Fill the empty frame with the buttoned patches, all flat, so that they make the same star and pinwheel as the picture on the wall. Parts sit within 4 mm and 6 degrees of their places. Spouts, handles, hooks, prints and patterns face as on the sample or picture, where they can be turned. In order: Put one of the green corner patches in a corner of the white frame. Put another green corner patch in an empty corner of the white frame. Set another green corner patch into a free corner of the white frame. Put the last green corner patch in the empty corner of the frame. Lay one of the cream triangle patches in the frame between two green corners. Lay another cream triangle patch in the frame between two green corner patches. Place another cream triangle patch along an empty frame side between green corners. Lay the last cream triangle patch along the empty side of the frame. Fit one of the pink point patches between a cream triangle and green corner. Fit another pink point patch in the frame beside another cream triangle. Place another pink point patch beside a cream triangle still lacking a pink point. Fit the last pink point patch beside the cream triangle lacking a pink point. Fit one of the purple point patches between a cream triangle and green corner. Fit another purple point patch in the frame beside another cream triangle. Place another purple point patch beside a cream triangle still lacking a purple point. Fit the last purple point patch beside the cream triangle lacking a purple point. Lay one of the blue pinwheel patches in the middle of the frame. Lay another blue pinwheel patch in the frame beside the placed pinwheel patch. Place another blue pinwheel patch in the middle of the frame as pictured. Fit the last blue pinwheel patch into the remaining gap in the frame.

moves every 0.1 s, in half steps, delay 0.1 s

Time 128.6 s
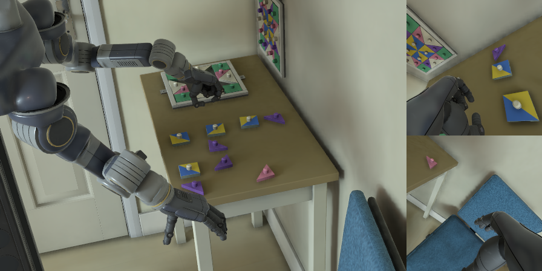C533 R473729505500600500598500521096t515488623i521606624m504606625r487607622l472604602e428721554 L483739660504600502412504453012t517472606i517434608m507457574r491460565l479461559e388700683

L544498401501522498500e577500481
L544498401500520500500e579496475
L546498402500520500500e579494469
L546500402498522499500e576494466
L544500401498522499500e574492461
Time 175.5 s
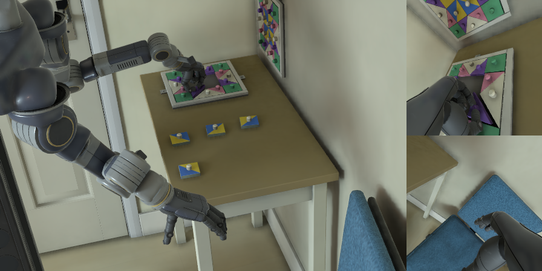C533 R473729505500600500598500521096t515488623i521606624m504606625r487607622l472604602e428721554 L471747703503600503436504424001t518466606i519444608m506457573r490460565l479461558e375711675

L499508485
L498506495
L498500499i500501500
Lt500502500i500498500
Lt500504501i500497500
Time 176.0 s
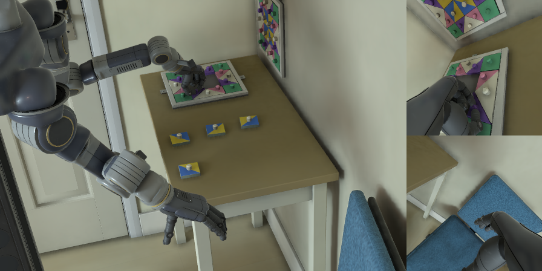C533 R473729505500600500598500521096t515488623i521606624m504606625r487607622l472604602e428721554 L471748700503600503436504424001t518466606i519444608m506457573r490460565l479461558e375713673

Lt500505501i499495500
L499498497t500506501i499493500
Lt499502500m500500501r500500501l500500501
Lt500499500
L499496497t500499500i500498500
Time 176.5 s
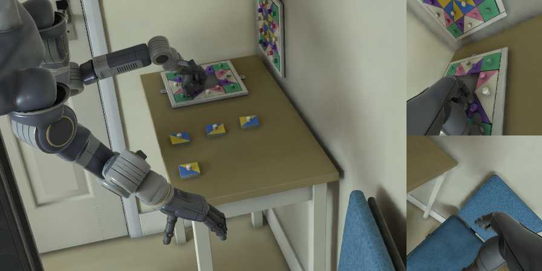C533 R473729505500600500598500521096t515488623i521606624m504606625r487607622l472604602e428721554 L471748700503600503436504424011t518472607i518436608m506457573r490460565l479461559e375713673

L499486496
L503474492t500501499e506488513
L513462481e519482519
L527456467
L542466447500498500500
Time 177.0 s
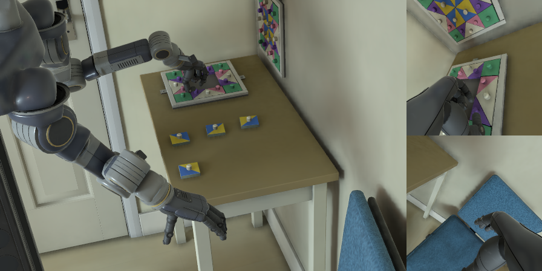C533 R473729505500600500598500521096t515488623i521606624m504606625r487607622l472604602e428721554 L473742698503600503436504424012t518472606i518434608m506456574r490460566l479461559e376711675

L557480429
L564490421e578490501
L565496419e580488497
L565498419e582488489
L565498419501498498500e583488481
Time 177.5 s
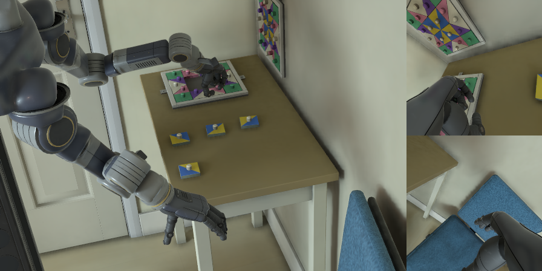C533 R473729505500600500598500521096t515488623i521606624m504606625r487607622l472604602e428721554 L490739678502600503436504423012t518472606i518434608m506456574r490460566l479461559e395708676

L564498421e583486475
L564502421e583484470
L561508424500500500500e576486466
L553516434e565490462
L535522455e541496470
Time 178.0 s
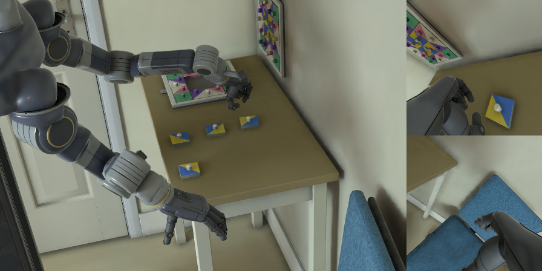C533 R473729505500600500598500521096t515488623i521606624m504606625r487607622l472604602e428721554 L507740657502600504437504422012t518472606i518434608m506456574r490460566l479461559e417704669

L517520476
L503512491
hold
hold
L498498499500498500500
hold
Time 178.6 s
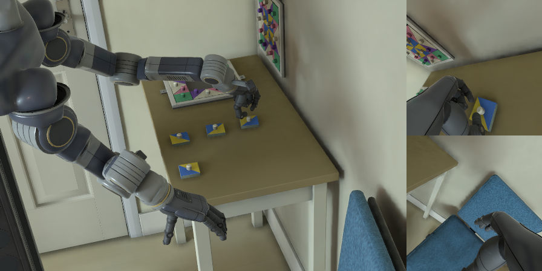C533 R473729505500600500598500521096t515488623i521606624m504606625r487607622l472604602e428721554 L511744653503600504437505422012t518472606i518434608m506456574r490460566l479461559e422704665

hold
L498510499
L498522499
L498526499
L500522500t499496501i500505500
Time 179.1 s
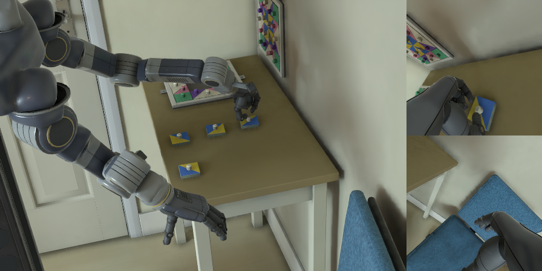C533 R473729505500600500598500521096t515488623i521606624m504606625r487607622l472604602e428721554 L511746653502600504438504422012t518472606i518434608m506456574r490460566l479461559e422705664

L498514499
L498506499t500496500i501505500
L498502499t500497500i500504500
Li500503500
Lt500502499i500501499
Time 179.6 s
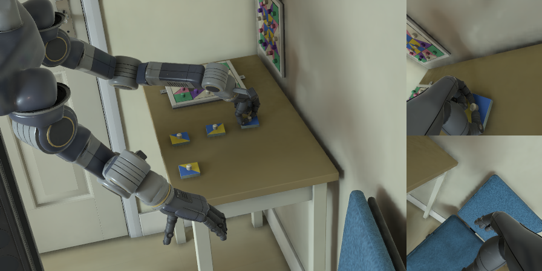C533 R473729505500600500598500521096t515488623i521606624m504606625r487607622l472604602e428721554 L511750653503600504438505422004t517467607i518440609m506456574r490460566l479461559e422706663

Lt500501499i500502498m500500499r500500499l500500499
Lt501499499i501503499m500500497r500500497l500500498
hold
Lm500500498l500499498
Lr500499498
Lm500500499
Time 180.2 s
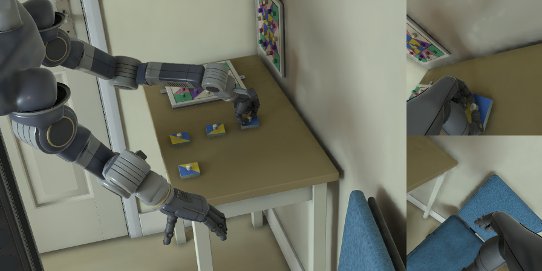C533 R473729505500600500598500521096t515488623i521606624m504606625r487607622l472604602e428721554 L511750653503600504438504422004t518468606i519441608m506456571r490460563l478460557e421706663

L498490499
L497480501
L495466509
L490456522e497484520
L479454546500498500500e483484530
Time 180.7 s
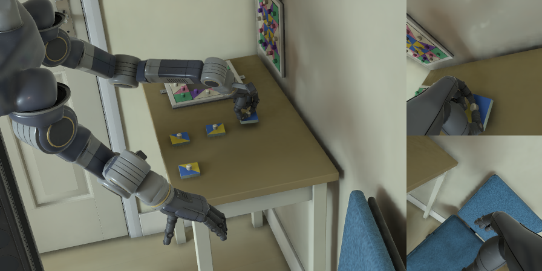C533 R473729505500600500598500521096t515488623i521606624m504606625r487607622l472604602e428721554 L511745654503600504438504422004t518468606i519441608m506456570r490459562l478460556e421706664

L468462571500496500500e466490535
L461476590500494500500e453498536
L458492598500494500500e446504532
L458498598500496500500e446504527
L458498598500496500500e446500525
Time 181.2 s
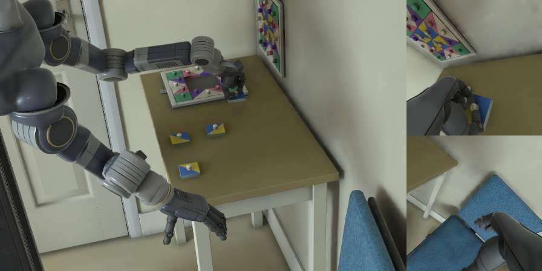C533 R473729505500600500598500521096t515488623i521606624m504606625r487607622l472604602e428721554 L502739676502600504441504419004t518467606i519441608m506456570r490459562l478460556e411704673

L458498600500494500500e449500522
L458498600500494500500e455498520
L456498599500494500500e458496517
L457498597501494498500e460492516
L458500600503494499500e465490515
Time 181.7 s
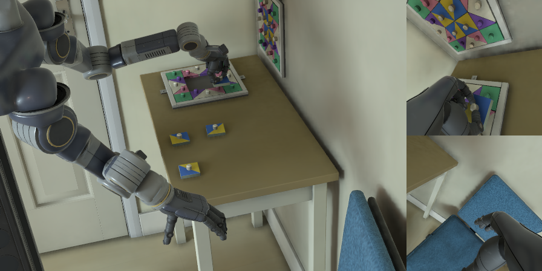C533 R473729505500600500598500521096t515488623i521606624m504606625r487607622l472604602e428721554 L490739704502600503445504416004t518467606i519441608m506456570r490459562l478460556e397704679

L459504596502494501500
L465510581500494500500
L471516564500496500500
L481518540500496500500
L490516516
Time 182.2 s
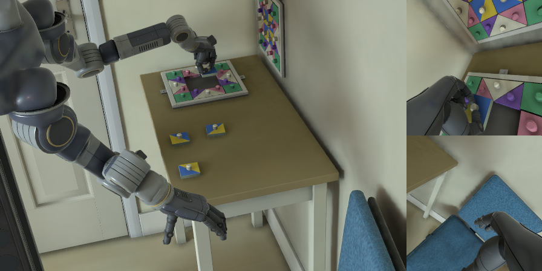C533 R473729505500600500598500521096t515488623i521606624m504606625r487607622l472604602e428721554 L481742726502600503449504414004t518467606i519441608m506456570r490459562l478460556e390702682

L497508503
hold
hold
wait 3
L499496496
hold
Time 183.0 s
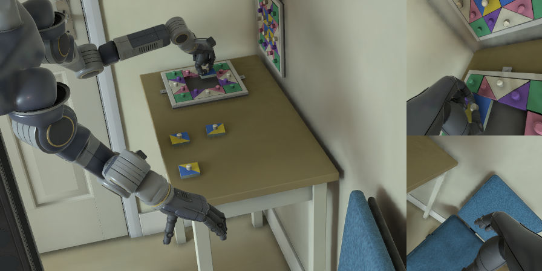C533 R473729505500600500598500521096t515488623i521606624m504606625r487607622l472604602e428721554 L480744728502600503450504414004t518467606i519441608m506456570r490459562l478460556e390703681

hold
L499498497
Lt499500499i500503498l501500499
L499500497
L498506499500502500500
L498514499
L498516499501502498500
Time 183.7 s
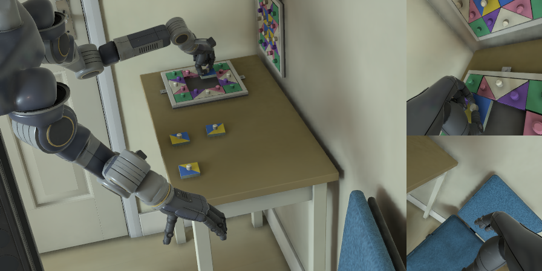C533 R473729505500600500598500521096t515488623i521606624m504606625r487607622l472604602e428721554 L481744727502600503449504414004t517468606i518442607m506456570r490459561l479460556e390703681

L501514498e498500499
L501508503
L504502506
L503502503
L502502501t500499500i500502499
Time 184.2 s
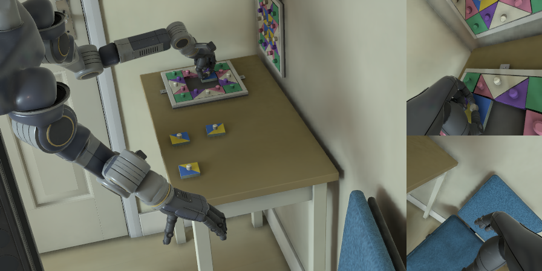C533 R473729505500600500598500521096t515488623i521606624m504606625r487607622l472604602e428721554 L481748728503600504449504414004t517468606i518442607m506457570r490459561l479460556e390703681

Lt500499500i500501500
L499496497t500501500i500499500
Lt500503501i500498500
Lt500504500i500497499
L498496499
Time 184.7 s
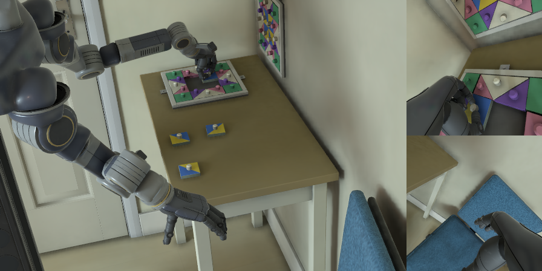C533 R473729505500600500598500521096t515488623i521606624m504606625r487607622l472604602e428721554 L482748729503600504449504414006t517469606i518440608m506456570r490459561l479460556e391703681

Lt500499499i499497500m500500502r500500502l500500501
Li499497501m500500503l500501502
Lt500499500m500500503l500501503
L499492496t500502500i500498500m500500502r500500502
L498480495l500500502
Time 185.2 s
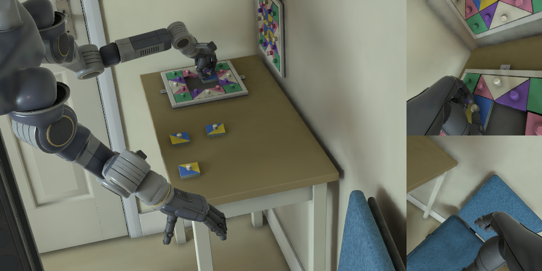C533 R473729505500600500598500521096t515488623i521606624m504606625r487607622l472604602e428721554 L482748729503600504449504414009t517470606i518436608m506457573r490459563l479461558e391703681

L495466485502502501500i500499500m500500501r500500502
L490458469501506503500r500501501
L486460444500510500500
L480472420500512500500e469516493
L475486404500514500500e467522486
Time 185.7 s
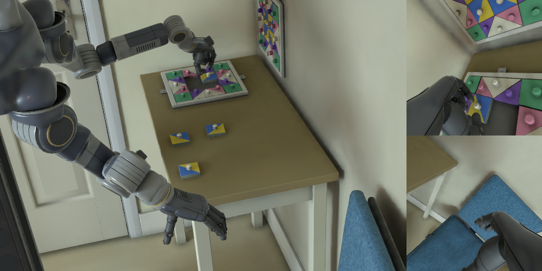C533 R473729505500600500598500521096t515488623i521606624m504606625r487607622l472604602e428721554 L480740722503600504445505417012t518472606i518435608m506457574r490460566l479461560e387703681

L475494399499514502500e469526480
L475498399499514502500e472528477
L475500398498514499500e475528476
L475500398498514499500e477526475
L475500399499514502500e482524474
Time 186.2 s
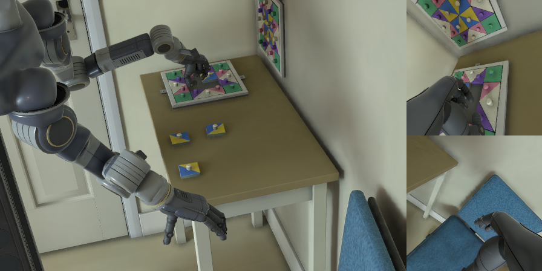C533 R473729505500600500598500521096t515488623i521606624m504606625r487607622l472604602e428721554 L474738696504600504435505424012t518472606i518435608m506457574r491460566l479461560e378711676

L475500399499514502500e486524474
L475500399499514502500e490522475
L475500399499514502500e491520478
L475500399500516500500e495518479
L474500401500516500500e499516478
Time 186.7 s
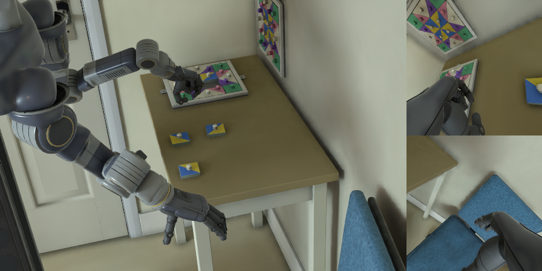C533 R473729505500600500598500521096t515488623i521606624m504606625r487607622l472604602e428721554 L467738668503600503425505434012t518472606i518435608m506457574r491460566l479461560e374717668

L474500401499514502500e505516481
L476504402499514502500e507514481
L477514409500512500500e506512483
L483520430498510499500
L488524457498508499500
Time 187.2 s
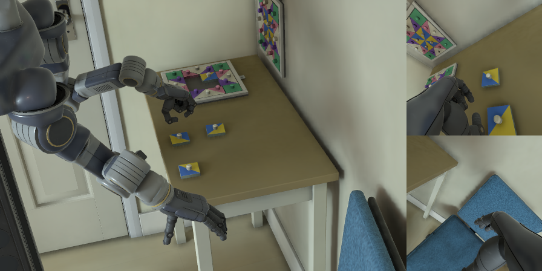C533 R473729505500600500598500521096t515488623i521606624m504606625r487607622l472604602e428721554 L461740642504600503417505444012t518472606i518435608m506457574r491460566l479461560e374721663

L492518480
L496508494499502502500
L498502499
hold
hold
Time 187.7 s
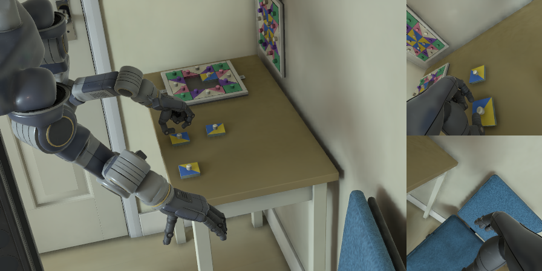C533 R473729505500600500598500521096t515488623i521606624m504606625r487607622l472604602e428721554 L459744636503600502415504448012t518472606i518435608m506457574r491460566l479461560e373722662

hold
hold
L499500502
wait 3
L498510499
L498522499
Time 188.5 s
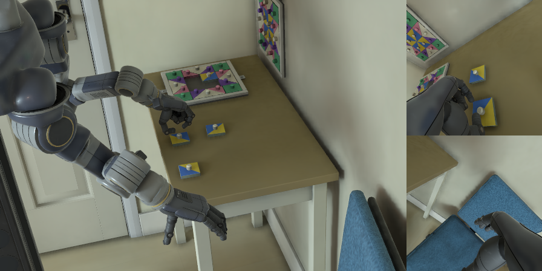C533 R473729505500600500598500521096t515488623i521606624m504606625r487607622l472604602e428721554 L459744636503600502415504448012t518472606i518435608m506457574r491460566l479461560e373722662

L499526497
L496524499t500496501i500504500
L498516499i500505500
Lt500496500i501505500
L499500497t500497500i501505500
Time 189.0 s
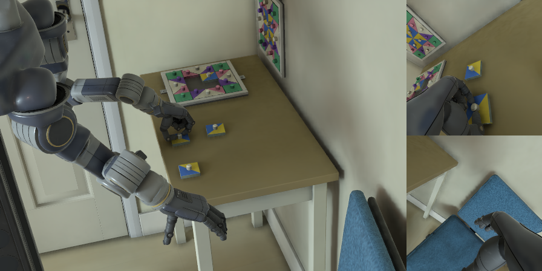C533 R473729505500600500598500521096t515488623i521606624m504606625r487607622l472604602e428721554 L459750636503600502415504448008t518470607i518438608m507457574r491460566l479461560e371720663

hold
L498500499i500501500
Lt500501499i500502499m500500499l500500499
Lm500500498r500499498l500500498
Lt500499499i500503499m500500497l500500497
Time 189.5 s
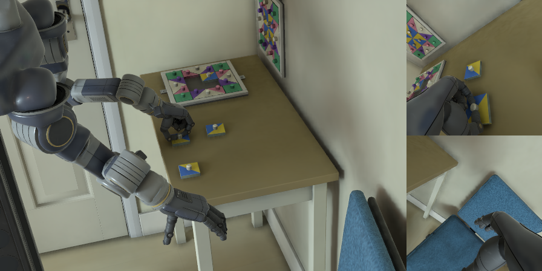C533 R473729505500600500598500521096t515488623i521606624m504606625r487607622l472604602e428721554 L459750636503600502415504448004t517468607i518441608m507457574r491460566l479461559e371721663

Lm500500497r500500497
hold
L498498499r499500499
L498492499
L499482502m500500499r500499499
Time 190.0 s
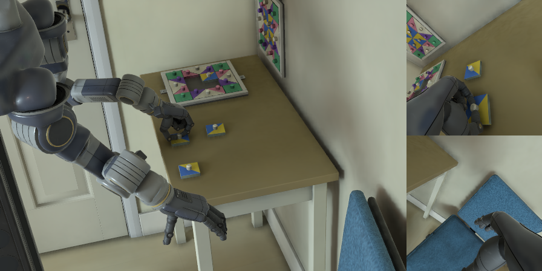C533 R473729505500600500598500521096t515488623i521606624m504606625r487607622l472604602e428721554 L459750636503600502415504448003t517467606i518442608m507457570r490460562l478461556e371720663

L499468508
L501456522
L504454548
L507462575
L509478594
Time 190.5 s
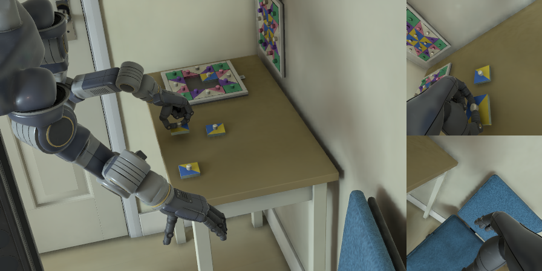C533 R473729505500600500598500521096t515488623i521606624m504606625r487607622l472604602e428721554 L460741642503600502415504448003t517467606i518442608m507457569r490459562l478461556e372720664

L508492601
L510498603
L510498603e478470526
L508498601e482470527
L508498601e489472526
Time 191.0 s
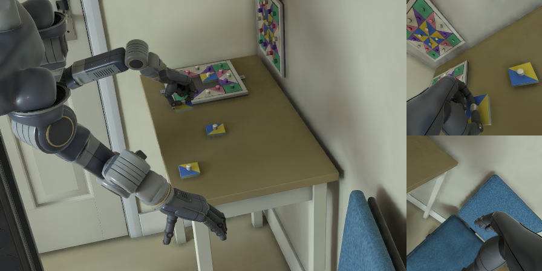C533 R473729505500600500598500521096t515488623i521606624m504606625r487607622l472604602e428721554 L462739669503600502415504448003t517467606i518442608m507457569r490459562l478461556e365713671

L510498601e495472526
L510498601e500472523
L508498601e505474523
L508498601e510472525
L508500601e515472524
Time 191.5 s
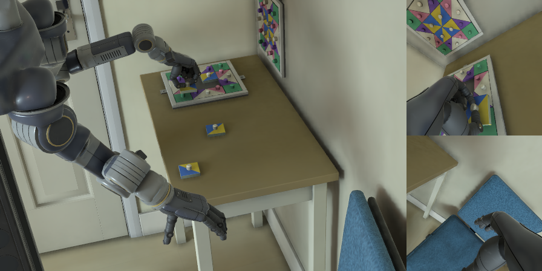C533 R473729505500600500598500521096t515488623i521606624m504606625r487607622l472604602e428721554 L465739698503600502415503448003t517467606i518442608m507457569r490459562l478461556e364705678

L509502599e519474524
L507510586503498499500e521482518
L508516567e521488512
L504518542
L500516519
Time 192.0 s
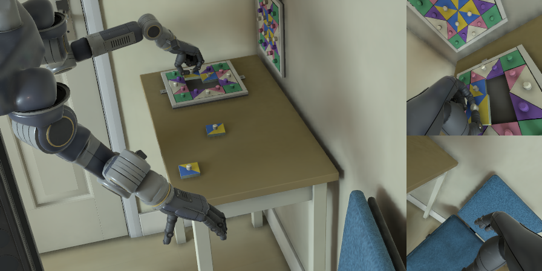C533 R473729505500600500598500521096t515488623i521606624m504606625r487607622l472604602e428721554 L468741723503600502415504447003t517467606i518442608m507457569r490459562l478461556e370698684

L499510504
hold
hold
hold
hold
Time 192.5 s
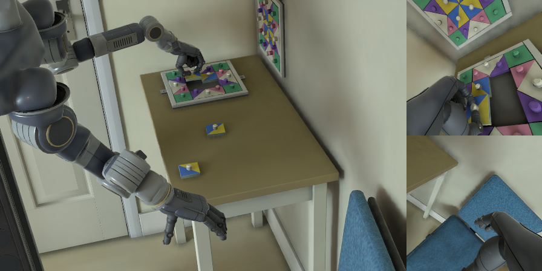C533 R473729505500600500598500521096t515488623i521606624m504606625r487607622l472604602e428721554 L468744726504600503415504447003t517467606i518442608m507457569r490459562l478461556e371699684

hold
L498496495
hold
L499498497
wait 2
L501506498500496500500
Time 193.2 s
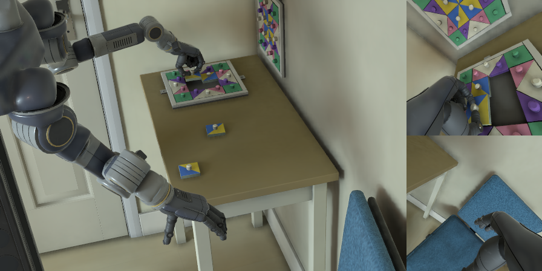C533 R473729505500600500598500521096t515488623i521606624m504606625r487607622l472604602e428721554 L468744725503600503415504447003t517467606i518442608m507457569r490459562l478461556e370699684

L500516500500494500500
L500518500
L498514499501498498500
L498508499
L497504501
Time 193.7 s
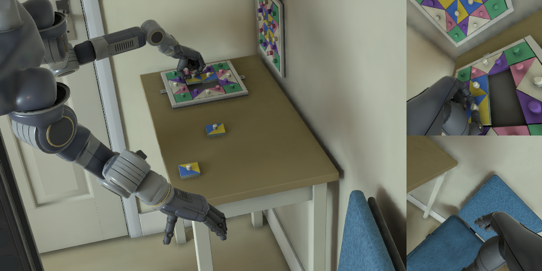C533 R473729505500600500598500521096t515488623i521606624m504606625r487607622l472604602e428721554 L468748726504600503417505445003t517467606i518442608m507457569r490459562l478461556e371701683

L499502502
L500502500
L499498497i500501500
Lt500501500i500499500
L498496499t500503500i500498500
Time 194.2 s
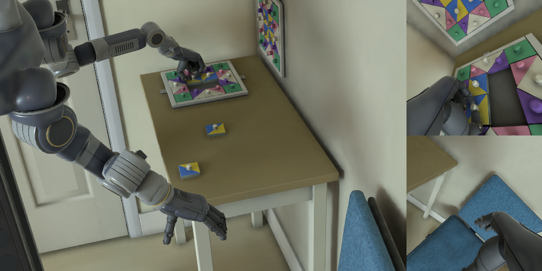C533 R473729505500600500598500521096t515488623i521606624m504606625r487607622l472604602e428721554 L468749726504600503417505444003t517467606i518442608m507457569r490459562l478461556e371701682

Lt500504501i500497499
Lt500504500i500496500
Lt500501500i499496500m500500502r500500502l500500501
L499496497t500501500i499496500m500500504r500501503l500500502
L499486496r500501503
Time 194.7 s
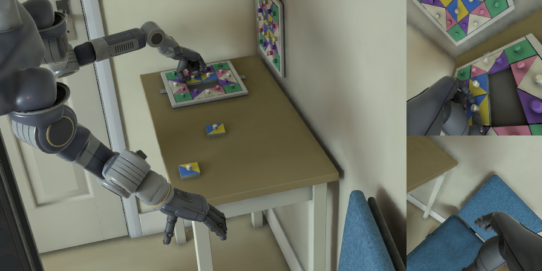C533 R473729505500600500598500521096t515488623i521606624m504606625r487607622l472604602e428721554 L468748726504600503417505444010t517472607i518437608m507457570r490459562l478461557e371701682

L499474491m500500503l501500502
L498462476r500500502
L497456456500502500500e489488507
L498464429500504500500
L497480408499504502500
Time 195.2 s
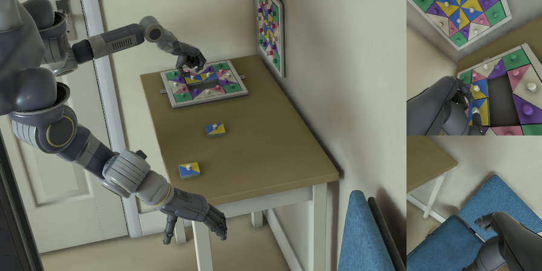C533 R473729505500600500598500521096t515488623i521606624m504606625r487607622l472604602e428721554 L468741721504600503417505445012t517472607i517434608m507457574r490460566l479461559e369700683

L499490397499504502500
L497496395500504500500e492520482
L497498395500504500500e493520483
L497500395500504500500e502522482
L497500395498504499500e509524482
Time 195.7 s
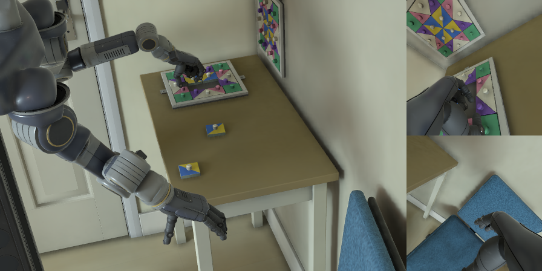C533 R473729505500600500598500521096t515488623i521606624m504606625r487607622l472604602e428721554 L468739694504600503415505448012t517472607i517434608m507457574r490460566l479461559e366705679

L497498395498506499500e514524484
L497498395499506502500e521524484
L497500395499504502500e527522484
L497500395500504500500e531522484
L497498395500504500500e538522484
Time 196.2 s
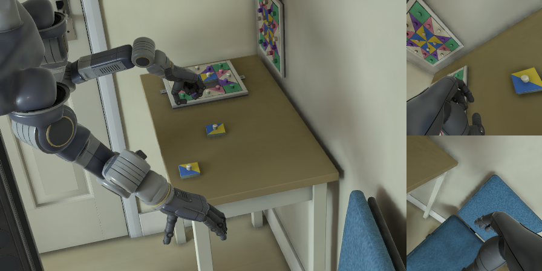C533 R473729505500600500598500521096t515488623i521606624m504606625r487607622l472604602e428721554 L468739666504600502413504451012t517472607i517434608m507457574r490460566l479461559e370712674

L497498397500504500500e547522483
L497500397500504500500e552522480
L497500395500506500500e558522474
L497498395e562522469
L497500397499504502500e567520462
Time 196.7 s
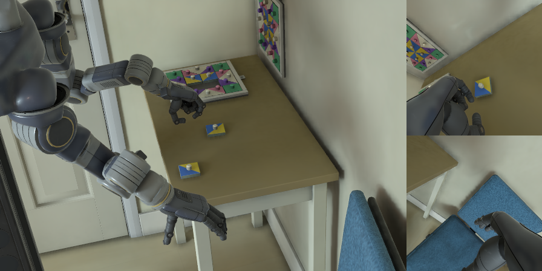C533 R473729505500600500598500521096t515488623i521606624m504606625r487607622l472604602e428721554 L467739637504600502411505455012t517472607i517434608m507457574r490460566l479461559e382718668

L497500397499504502500e569520457
L499500396500504500500e570518453
L499502397500506500500e569514450
L497510403e561510450
L496518411498504499500e547508453
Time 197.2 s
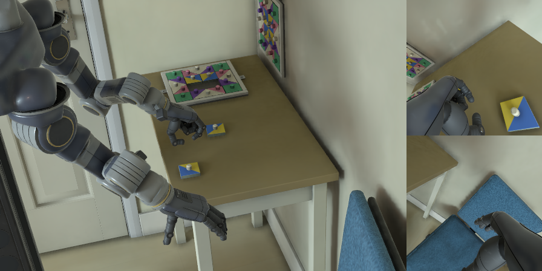C533 R473729505500600500598500521096t515488623i521606624m504606625r487607622l472604602e428721554 L467739609504600502409505459012t517472607i517434608m507457574r490460566l479461559e401723656

L496522439e524504468
L498522470500502500500
L498512489500502500500
hold
hold
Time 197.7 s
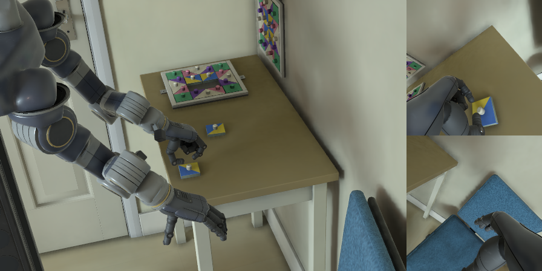C533 R473729505500600500598500521096t515488623i521606624m504606625r487607622l472604602e428721554 L467744596504600502408504460012t517472607i517434608m507457574r490460566l479461559e408724649

hold
L498500499
hold
L499500502
L499500502
L497500501
hold
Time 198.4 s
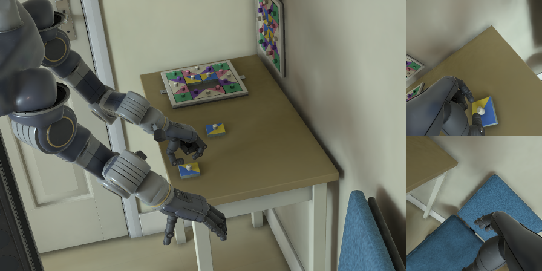C533 R473729505500600500598500521096t515488623i521606624m504606625r487607622l472604602e428721554 L467744596504600502408504461012t517472607i517434608m507457574r490460566l479461559e407724649

hold
hold
L498512499
L498524499
L500526500
L500522500t500495500i501505500
